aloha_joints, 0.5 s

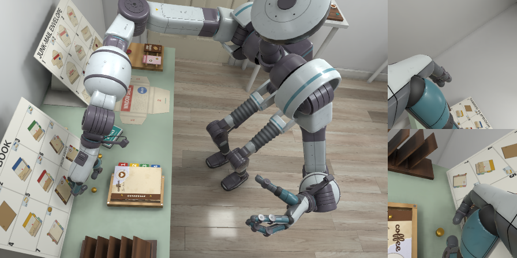R joints 136 22 -108 81 -101 46 -141, 911 53 838, -1 0 -100, 88 47 -1, 13, tips 24 35 133, 26 82 135, 9 54 93. L joints 17 23 51 142 81 -44 63, 516 419 1033, 65 -76 8, -75 -65 -13, 119, tips 21 13 152, 30 -130 154, 6 -130 154. Torso joints 279. Base. Camera 928 509 1773, -41 -42 -81, -84 52 15
[0.304, 0.400, 0.883, 2.474, 1.409, -0.770, 1.102, 1.00, 0.021, 0.013, 0.152, 0.030, -0.130, 0.154, 0.006, -0.130, 0.154, 2.369, 0.385, -1.886, 1.410, -1.764, 0.811, -2.453, 0.11, 0.024, 0.035, 0.133, 0.026, 0.082, 0.135, 0.009, 0.054, 0.093, 0.279, 0.000, 0.000, 0.000]

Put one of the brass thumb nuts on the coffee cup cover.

[0.305, 0.400, 0.883, 2.474, 1.409, -0.769, 1.102, 1.00, 0.021, 0.013, 0.152, 0.030, -0.130, 0.154, 0.006, -0.130, 0.154, 2.356, 0.382, -1.889, 1.403, -1.776, 0.792, -2.475, 0.11, 0.024, 0.035, 0.133, 0.026, 0.082, 0.135, 0.009, 0.054, 0.093, 0.279, 0.000, 0.000, 0.000]
